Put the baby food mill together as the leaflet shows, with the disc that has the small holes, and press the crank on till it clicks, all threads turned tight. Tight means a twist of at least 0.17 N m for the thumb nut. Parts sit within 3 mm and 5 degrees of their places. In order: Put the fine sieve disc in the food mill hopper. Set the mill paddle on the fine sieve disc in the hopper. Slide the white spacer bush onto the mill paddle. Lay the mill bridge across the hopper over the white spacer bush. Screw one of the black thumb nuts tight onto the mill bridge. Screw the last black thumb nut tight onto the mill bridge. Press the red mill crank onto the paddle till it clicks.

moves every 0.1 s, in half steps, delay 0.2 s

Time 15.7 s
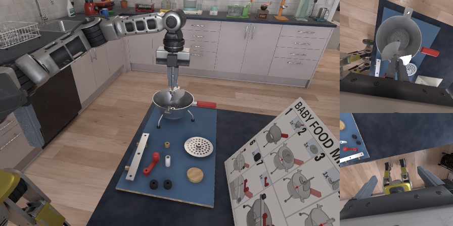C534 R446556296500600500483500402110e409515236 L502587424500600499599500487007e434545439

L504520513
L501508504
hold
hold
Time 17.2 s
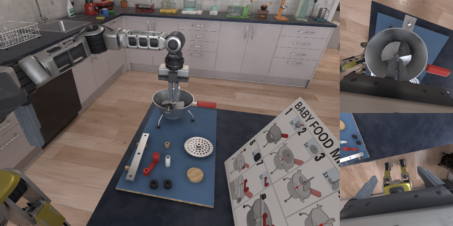C534 R446556296500600500483500402110e409515236 L503605431500600500599500486007e432552442

hold
hold
L500506500
L498514501
L498512501
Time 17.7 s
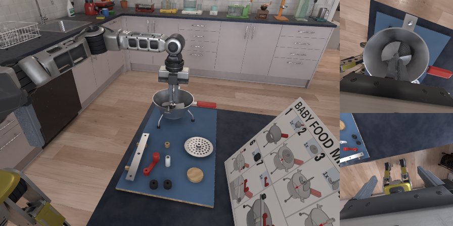C534 R446556296500600500483500402110e409515236 L503606431500600500599500486007e432553442

hold
hold
L500502500500500500523
hold
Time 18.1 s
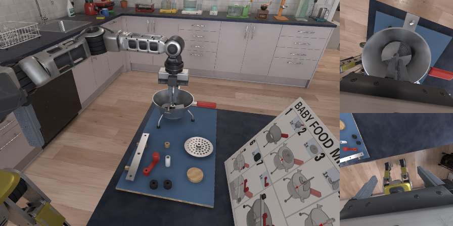C534 R446556296500600500483500402110e409515236 L503608431500600500599500486007e432553443

hold
hold
L499496498
L500484500
L500466500
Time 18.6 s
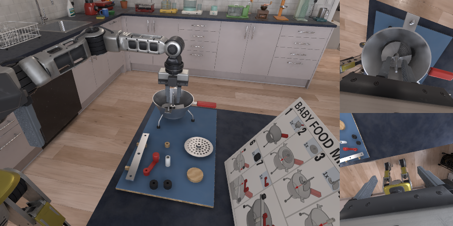C534 R446556296500600500483500402110e409515236 L503608431500600500599500486030e432553443

L502448499
L500440494500498500500
L497448468500492500500
L494462435500486500500e508474485
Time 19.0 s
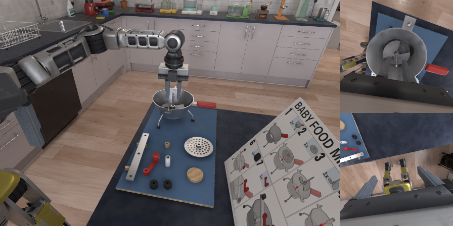C534 R446556296500600500483500402110e409515236 L503602431500600500599500486030e432552442

L492484413501480502500
L492504405501476502500
L494518402500474500500
L494524404500472500500
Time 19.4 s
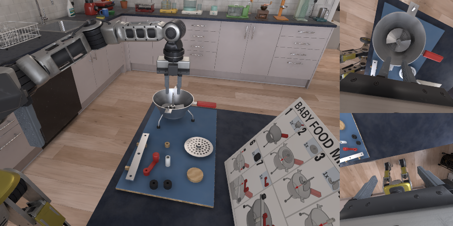C534 R446556296500600500483500402110e409515236 L502593418500600500600500496030e434547439

L492526405498470501500e525488472
L492530405498468501500e528486467
L493534407500470500500e531490462
L491540409500470500500e532496460
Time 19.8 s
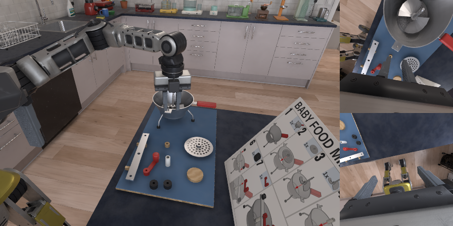C534 R446556296500600500483500402110e409515236 L501598397500600500599500517030e439545434

L492544411498472501500e534502457
L493548417498476501500e533504455
L495548437499484498500
L498544461499490498500
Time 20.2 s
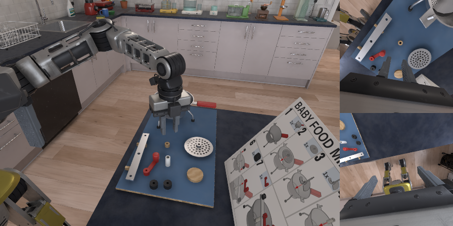C534 R446556296500600500483500402110e409515236 L500606377500600500592500539030e447544425

L499528480498494501500
L500512492
L501504496
hold
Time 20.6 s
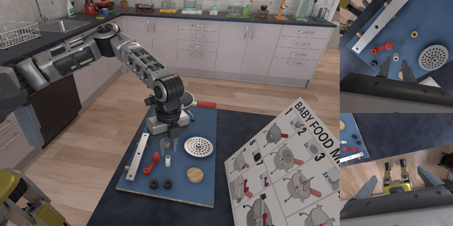C534 R446556296500600500483500402110e409515236 L499615367500600500588500547030e452546419

hold
hold
hold
L501512502
L501524502
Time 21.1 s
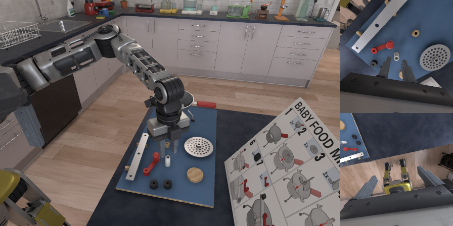C534 R446556296500600500483500402110e409515236 L499616366500600500588500547030e452546419

L498530501
L500528500
L500522500
L500516500
